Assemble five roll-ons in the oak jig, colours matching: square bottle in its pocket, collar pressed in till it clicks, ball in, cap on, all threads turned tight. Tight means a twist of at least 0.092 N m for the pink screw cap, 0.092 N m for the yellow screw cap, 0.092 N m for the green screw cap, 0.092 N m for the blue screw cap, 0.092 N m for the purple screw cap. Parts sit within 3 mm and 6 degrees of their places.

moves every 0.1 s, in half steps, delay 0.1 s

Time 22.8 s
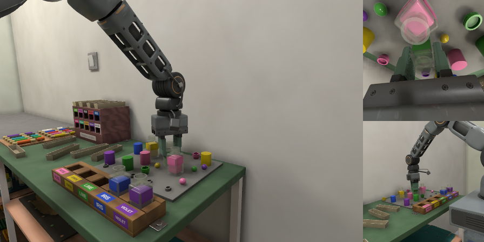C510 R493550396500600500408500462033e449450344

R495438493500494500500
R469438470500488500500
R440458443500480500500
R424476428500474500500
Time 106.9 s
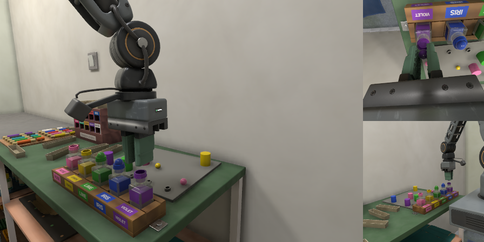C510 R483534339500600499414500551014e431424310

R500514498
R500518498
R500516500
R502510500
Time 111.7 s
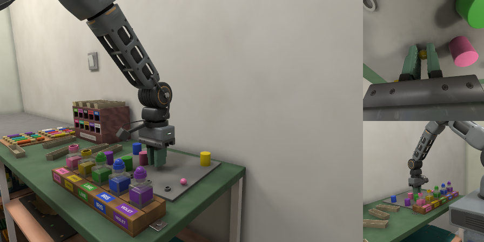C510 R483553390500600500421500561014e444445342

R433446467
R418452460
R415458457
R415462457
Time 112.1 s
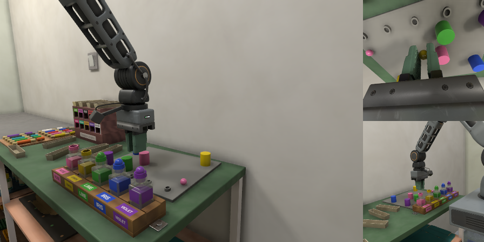C510 R466542382500600500421500561014e433432332

R415462457
R415466457
R420474460
R441488470
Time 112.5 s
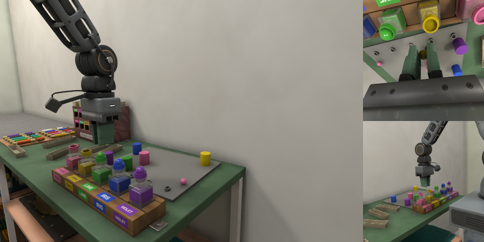C510 R448535372500600500421500561014e421424320

R463500481
R481504492
hold
R500500500
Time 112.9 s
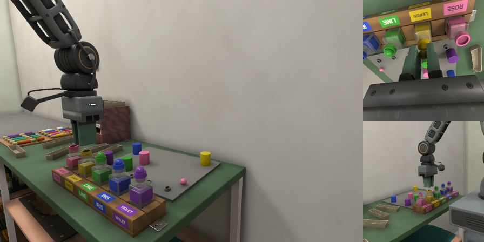C510 R443535370500600500421500561014e418423318

hold
hold
R500506500
R500514500
R500518500
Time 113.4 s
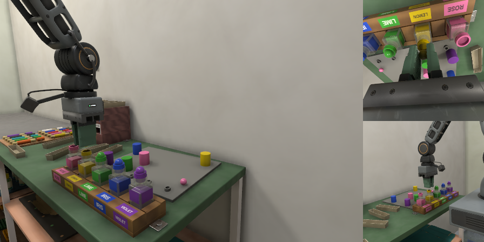C510 R443536370500600500421500561014e419423319

R500516500
R500512500
R500506500500500500514
R500502500
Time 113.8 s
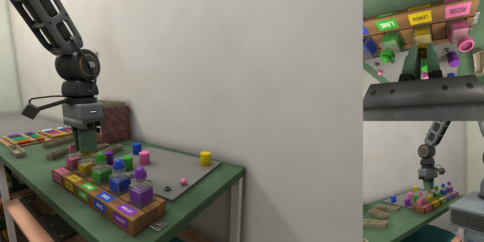C510 R443539370500600500421500561014e420424321

hold
hold
hold
hold
R515484499
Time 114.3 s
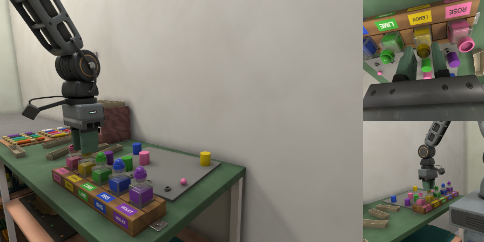C510 R443539370500600500421500561028e420424321

R533470498
R562480496
R587502493
R599514493
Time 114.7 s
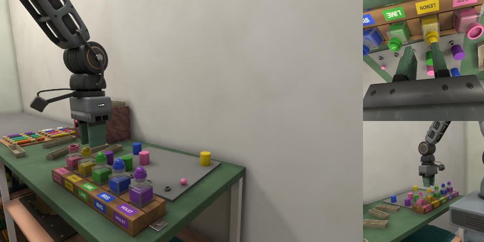C510 R453535369500600500421500561028e424425320

R599516493
R599518493
R599518493
R599520493
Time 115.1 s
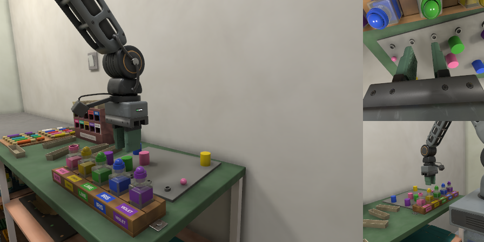C510 R475539368499600500421499561028e436430324

R597522493
R593524492
R585524494
R562524496
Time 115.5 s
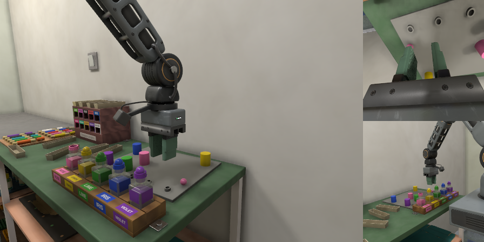C510 R496543366499600500421499561028e448438327

R537522497
R516512499
R506504501
hold
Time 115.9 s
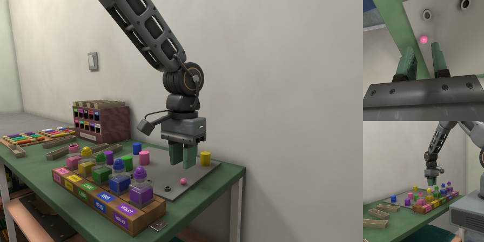C510 R503547366499600500421500561028e452441328

hold
R498518500
R498538500
R498548500
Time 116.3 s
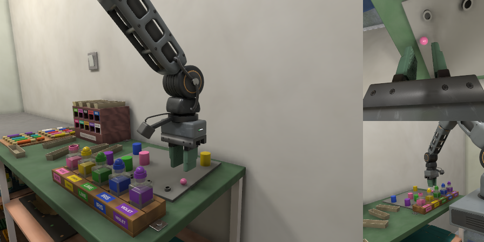C510 R503551366499600500421500561028e453443330

R500546500
R500532500
R500516500
hold
